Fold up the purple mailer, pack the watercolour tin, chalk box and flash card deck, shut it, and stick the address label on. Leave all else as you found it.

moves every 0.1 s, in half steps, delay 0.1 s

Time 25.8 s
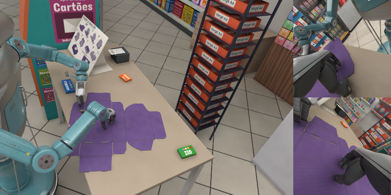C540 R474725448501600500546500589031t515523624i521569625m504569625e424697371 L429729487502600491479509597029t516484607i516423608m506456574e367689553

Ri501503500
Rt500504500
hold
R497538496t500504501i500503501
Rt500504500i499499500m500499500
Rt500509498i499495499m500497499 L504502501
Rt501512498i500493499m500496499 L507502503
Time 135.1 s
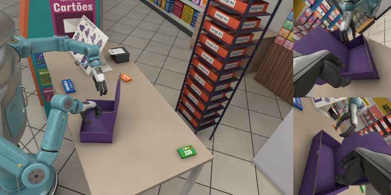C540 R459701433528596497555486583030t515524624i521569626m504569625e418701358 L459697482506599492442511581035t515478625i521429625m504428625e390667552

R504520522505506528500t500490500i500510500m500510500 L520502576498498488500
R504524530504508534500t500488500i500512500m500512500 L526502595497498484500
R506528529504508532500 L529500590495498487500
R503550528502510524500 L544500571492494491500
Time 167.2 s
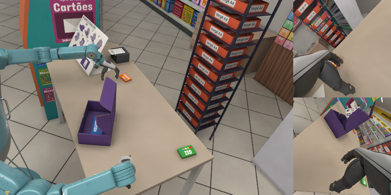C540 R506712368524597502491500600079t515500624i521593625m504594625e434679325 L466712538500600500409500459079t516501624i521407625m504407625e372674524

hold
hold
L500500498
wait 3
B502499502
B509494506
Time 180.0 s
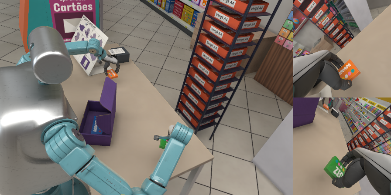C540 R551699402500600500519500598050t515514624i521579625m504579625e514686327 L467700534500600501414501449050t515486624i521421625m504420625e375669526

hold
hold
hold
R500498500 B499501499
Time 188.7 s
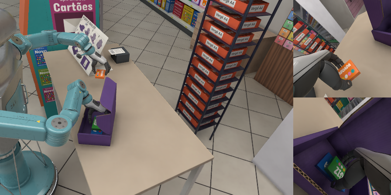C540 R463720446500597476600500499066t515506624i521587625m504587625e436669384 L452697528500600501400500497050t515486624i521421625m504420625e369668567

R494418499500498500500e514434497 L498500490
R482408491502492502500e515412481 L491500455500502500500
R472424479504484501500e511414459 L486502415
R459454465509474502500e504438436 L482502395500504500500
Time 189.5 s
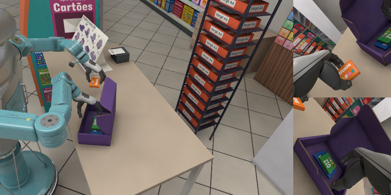C540 R452700437503599484597500524066t515506624i521587625m504587625e438650366 L448698503500600500400500499050t515486624i521421625m504420625e383675559

R465500409518470509500e444524352 L482512459
R478500394518478509500e419520340 L487510443500502502500
R493500387518486509500e395510345 L496502411
R506500383518492511500e375500357 L500498394
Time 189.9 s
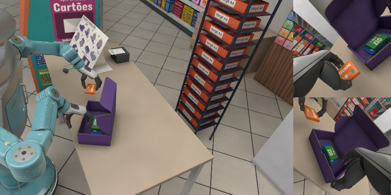C540 R444700419501600497590501544066t515506624i521587625m504587625e427653336 L444700490500600500400500501050t515486624i521421625m504420625e390679552

R514496390520500510500 L500498394e579488424
R529486417520514508500 L507498397e576464429
R543478447518528507500 L520498403e570454430
R550472474513534506500 L542500409e557462426
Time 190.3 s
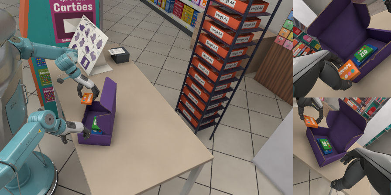C540 R446698398495599511590500544066t515506624i521587625m504587625e403653312 L445700468500600500400500501050t515486624i521421625m504420625e407677536

R545474491511534504500 L557500416e547474424
R527484501506522501500 L569498424
L567500436
R500500500 L544498463
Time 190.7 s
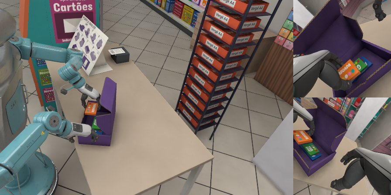C540 R455693395495598521597500524066t515506624i521587625m504587625e403652312 L456700450499600500400499501050t515486624i521421625m504420625e417671520

L516500487
R500500500
L500500502
hold
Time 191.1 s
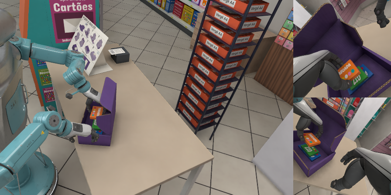C540 R455693395496598520597500524066t515506624i521587625m504587625e403652312 L461700445499600500400499501050t515486624i521421625m504420625e419670514

hold
L504522499500498498500t502486499
L508544500
L508554500
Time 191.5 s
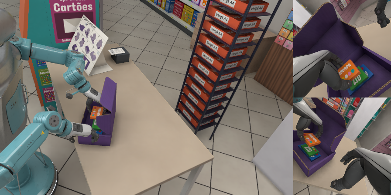C540 R455693395496598520597500524066t515506624i521587625m504587625e403652312 L461700445500600500400500501050t515486624i521421625m504420625e419671515

L504550501
L500546500
L500538500
L500528500
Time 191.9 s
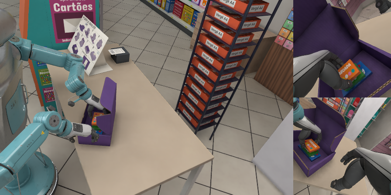C540 R455693395496598520597500524066t515506624i521587625m504587625e403652312 L462712445500600500400500500050t516486625i521421626m504420625e417677515

L500520500e496504503
L500512500e498498502
hold
hold
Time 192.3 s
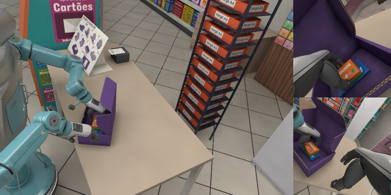C540 R455693395496598520597499524066t515506624i521587625m504587625e403652312 L463716445501600500400501500050t516486625i521421625m504420625e416678515

hold
L500500500
Lt500486498
hold
hold
L500500500
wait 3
Rt500502500i500499500 Lt500490499i500506500m500503500
Rt500506500i500496500m500498500 L500502500t500497500i500502500m500501500
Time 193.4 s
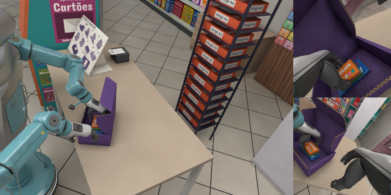C540 R455693395496598520597500524066t515506624i521587625m504587625e403652312 L463716445500600500400500500050t516486625i521421626m504420625e416678515

Rt500502500i500499500m499500500 Lt500501500i500499500m500499500
Rm500499500 Lt500501500i500499500m500499500
Ri500501500m500499500 Lt500502500i500498500m500498500
Lt500502500i500498500m500497500
L500502500t500506500i500494500m500494500
Lt500511500i500489500m500489500
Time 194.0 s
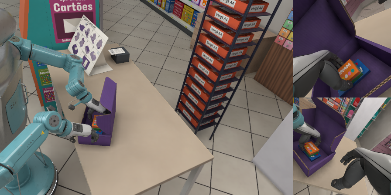C540 R455693395496598520597500524062t515509624i521585625m504586625e403652312 L463716445500600500400500500056t516488625i521418626m504418626e416678515

Lt500511500i500490500m500490500
hold
Lt499503500
hold
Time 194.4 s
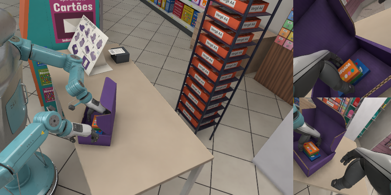C540 R455693395496598520597500524062t515509624i521585625m504585625e403652312 L463716445500600500400500500079t516500625i521407626m504406626e416678515

hold
L500498500
R501490504 L498488500
R507452515501500504500 L496454501
R513412526501500508500 L492424501498502500500
R516392534502500510500 L483424509496514501500
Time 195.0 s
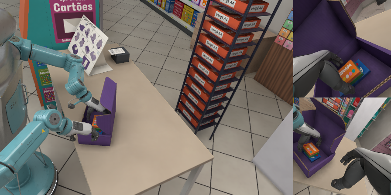C540 R456690396495598521597500523062t515509624i521585625m504585625e405650313 L462712445500600500400500500079t515501625i521407626m504406626e416677515

R515392534502500510500 L477446519494526503500
R515392534502502510500e545450546 L474470525493532503500
R517394535502502510500e542442551 L472488526491536504500
R523400547502500510500 L472498526491538506500
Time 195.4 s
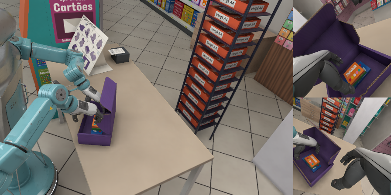C540 R459667403488597522597507523062t515509624i521585625m504585625e415642322 L458700448499600496401499516079t515501625i521407626m504406626e416673522

R528416562502500510500 L473500528491536506500e468500559
R538446580502500510500 L475500527489536506500
R544474595502500510500 L473500530489536506500
R548494603502500510500 L474500533489536506500
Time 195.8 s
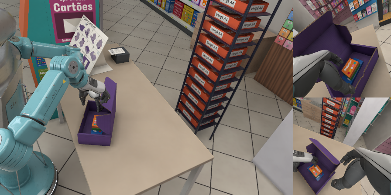C540 R464649416480595523596514523062t515509624i521585625m504585625e425631337 L452700454493599490409498542079t515501625i521407626m504406626e409673535

R548500605502502510500 L477500539487536507500
R546504605501502508500 L479500549485534507500
R546510603501502508500 L481500563483532509500
R547526599503502507500 L487502582482526514500
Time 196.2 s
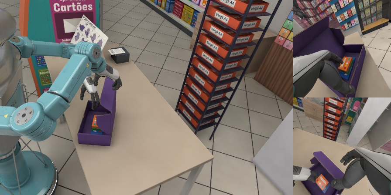C540 R474648438473593524595522523062t515509624i521585625m504585625e434628360 L446700462486598484423499564079t515501625i521407626m504406626e400674545

R546542595503502507500e508508606 L494504599479520516500
R543558590503500507500 L502504608477514519500
R537562577503500506500 L508506608475510521500
R522544543501502504500 L523512591475500519500
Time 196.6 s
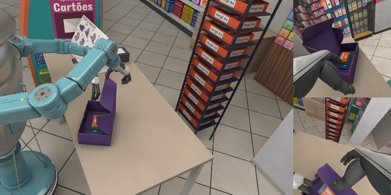C540 R483656458466591526593528523062t515509624i521585625m504585625e435630383 L444700481472592473433502575079t515501625i521407626m504406626e388674556

R510518512 L539520568475488517500
L551524535476478513500
L557528510479472510500
L560530497483468507500
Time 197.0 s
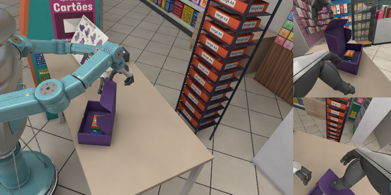C540 R485661464465590526593530522062t515509624i521585625m504585625e435632391 L451703495464581454428508569079t515501625i521407626m504406626e386677556

L562530492483466507500
L561528490483466507500e513518481
L559528491483466507500
L559528491483466505500
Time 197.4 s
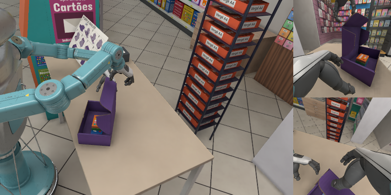C540 R485661464465590526593529522062t515509624i521585625m504585625e435632391 L463708493471573438415510552079t515501625i521407626m504406626e388682552

L553528490485470505500
L533516494491482504500
hold
hold
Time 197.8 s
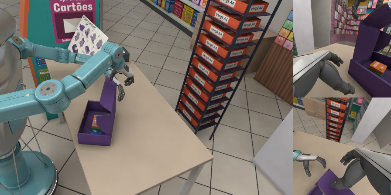C540 R486662464465590526593529522062t515509624i521585625m504585625e435632391 L475714491483564425405511530079t515501625i521407626m504406626e391686547

L500500500
hold
hold
hold
R498502502 L501506475
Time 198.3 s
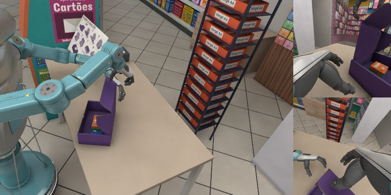C540 R485661464465590526593529522062t515509624i521585625m504585625e435632391 L476713491484564425405511530079t515501625i521407626m504406626e391686547

R496504503 L501514449
R496506501 L500518435
R496504501502498500500 L499516439
R496504501 L490512459500498500500
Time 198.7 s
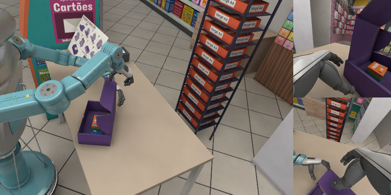C540 R485662464465590526593529522062t515509624i521585625m504585625e435633390 L476716481484564425405511530079t515501625i521407626m504406626e392688544

R496504501 L482506479
R496504503 L484502493
hold
R500500500
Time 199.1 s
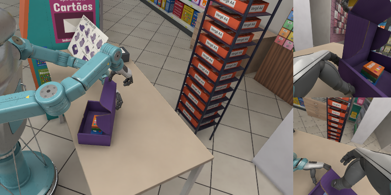C540 R484663464465590527593529523062t515509624i521585625m504585625e436633389 L473717476484564425405511529080t515501625i521406626m504406626e391690544

hold
hold
R484514499
R465528498
R455536498
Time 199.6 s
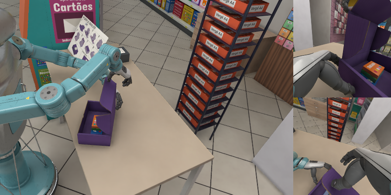C540 R482665464465590527593529523062t515509624i521585625m504585625e436634388 L473717476484564425405511529080t515501625i521406626m504406626e391690544

R453536501
R460542502e504514469
R469546500e503514475
R476550501e505524483
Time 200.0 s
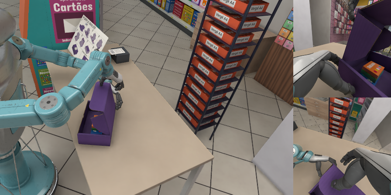C540 R474671464465590527593529523063t515507624i521585625m504585625e437638380 L473717476484564425405511529080t515501625i521406626m504406626e391690544

R478554500499500496500e505528481 Le503494504
R476554501502500489500
R471546499505500481500t499504501
R467540498507500472500
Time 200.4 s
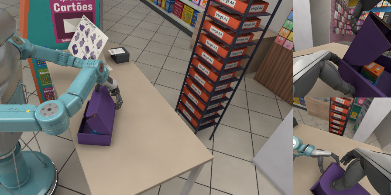C540 R468682464469591528594524524066t516504624i521585625m504585625e438642376 L473717476484564425405511529080t515501625i521406626m504406626e391689545

R467534498507500464500t499507501
R467532498509500462500t499508500
R469532498511500459500t498509500
R471534499511500459500t498509500
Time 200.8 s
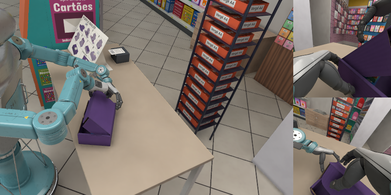C540 R461689464492594533597500524066t517505625i521585625m504585625e438646369 L473717476484564425405511529080t515501625i521406626m504406626e391689545

R475536499511500459500t497509500 Li500501500
R477538498511502459500e500540498 Li500502500
R479540498511502459500t497508500e499544504
R481542497511500459500e496550509 Li500504500
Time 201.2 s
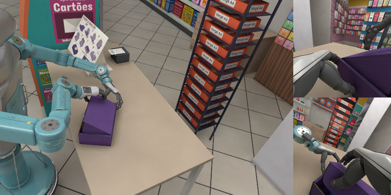C540 R456696464518590540593471523062t516508625i521585625m504585625e438653367 L473717476484564425405511529081t515501625i521403625m504406626e391689545

R484538499509500462500
R492524500505500475500 Li500505501
R500510500502502487500 Li500506501
Rt498504499
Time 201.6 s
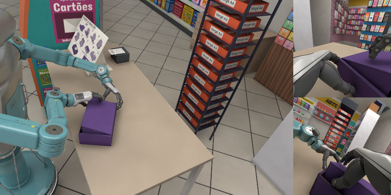C540 R453702464536582545585451521060t515511625i521585625m504585625e437662368 L473717476484564425405511529081t515501625i521403625m504406626e391689545

Rt498503499 Li501507501
hold
R504500501497500507500t498500500i500502500m500502500 Li501507501
R498502502494500520500t499499500 Li500508501
R496502503491502528500
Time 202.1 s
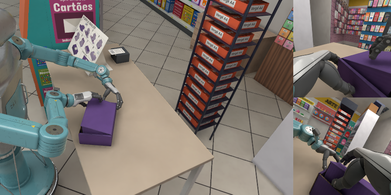C540 R452702464535583544585452521061t515510624i521586625m504586625e437662368 L474717476484564425405511529081t515501625i521404625m504406626e391689545

R494504503492502532500t499499500e504478501 Li500507501
R493508503492500534500t499499501
R492516501492500534500t501498500
R494520501493500530500t501498500 Li501502500
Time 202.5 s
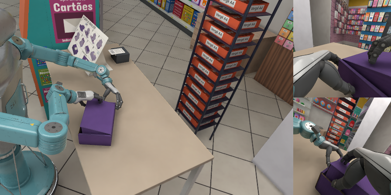C540 R450703464516591539594474523065t514508624i521587625m504589625e438659369 L473717476484564425405511529078t515501625i521410626m504406626e391689545

R494520501495498519500m500497500 Li501500500
R496518501496498511500t501499500
R498516500497500507500 Li500498500
Rm500497501 Li500498500
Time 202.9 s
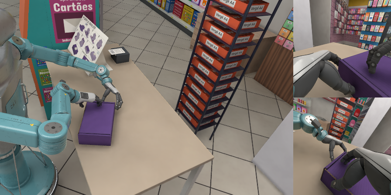C540 R449707464502593536596489524067t515507624i521587625m504589625e438659369 L473717476484564425405511529078t515501625i522410626m504406626e391689545

R500504500499500504500 Li500498500
R500488500 Li499498500
R502468500m499496501e502474500
R504462501m499499500e502470500
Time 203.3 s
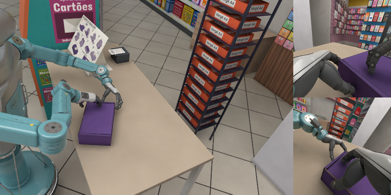C540 R449707464500594535597491524067t515506624i521587625m505588625e438659369 L473717476484564425405511529079t515501625i522408626m504406626e391689545

R502476500 Li500499500
R502494500m500502499
hold
hold
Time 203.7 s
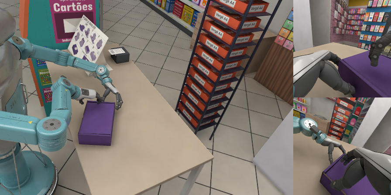C540 R449701464500594535597491524066t515506624i521587625m504586625e438655369 L473717476484564425405511529080t515501625i521406626m504406626e391689545

R510490457497496494500t500503500i500497500m500497500 L507492515t500499500m500502500
R523480416492492489500t500509500i500491500m500491500 L514480530t500494500i500506500m500508500
R529476393490492488500t500513500i500488500m500488500e478468394 L508462541t500490500i500510500m500512500
R527480395490492490500t500512500i500488500m500488500e469470398 L492446546502502500500t500490500m500512500
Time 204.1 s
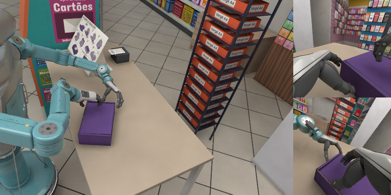C540 R451699456502594533596488527059t515509624i521584625m504584625e437653360 L475716479484564425405511529076t515499625i521408626m504409626e391688545

R527486395490492490500t500501500i500499500m501500500e458478398 L476440545507502497500t500491500i500509500m500512500
R529492395492492489500t500504500i500497500m500499500e451486399 L466440535513504493500t500491500i500510500m500513500
R531496392492494489500t500502500i500497500m500497500e443492403 L458450516519508490500t500491500i500510500m500506500
R531496394492494489500t500504500e436496410 L456462502522508488500t500491499i500506499m500506499
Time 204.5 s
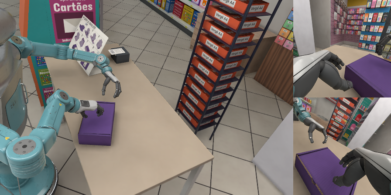C540 R457696433508596527593483534043t515518624i521575625m504576625e428648338 L471704488485568428406512531049t515487625i521420626m504425626e387681553

R531496394492494487500m500499500e429496416 L452468493522508488500t500492499i500507499
R529498395492494487500t500508499i500495499m500499500e424498421 L451472491522510488500t500499499m500504499
R531498392492494489500t500501500i500499500e422500431 L453472488524510489500t500501500i500501500m500501500
R531498394494496489500t500505499i500496499m500497499e421500438 L455472488524510489500t500501500i500499500
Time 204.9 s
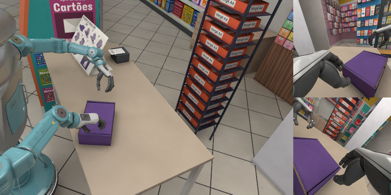C540 R464696411516596522589477539034t515523624i521570625m504573625e414647320 L461697488488580441409514539033t515478624i521430625m504431625e382675559

R531498394494496489500t500497500i500502500m500499500 L453474488524510487500t501494500i500502500m500501500
R531498394492494489500 L453474490524510487500t500499500i500502500m500500501
R531498392492494489500i500503501 L453472490524508487500t500499500i500501500m500500501
R528498401492494489500 L457474490522508490500t500495499i500503499m500502499
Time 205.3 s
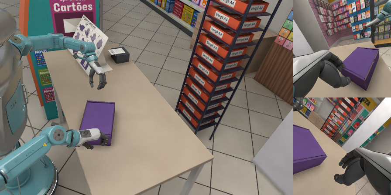C540 R471695388522596518586472543032t515524624i521570625m504571625e397648309 L451692487492590457413515547030t515476624i521431625m504431625e379669563

R519498437 L472484493513506493500t500499500i500501500m500500499
R508500476497500496500 Lt500495499i500503499m500501499
Lt500501501i500498501m500498501
R500500500500500500500
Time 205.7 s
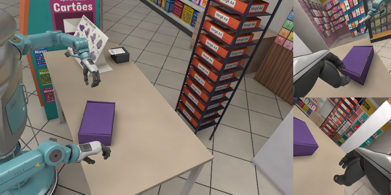C540 R475695374527595515583469546034t515522624i521571626m504571625e389649306 L445689486496594467416514552027t515474624i521433625m504432625e378666564

R500500500
hold
B501500502
B502502509
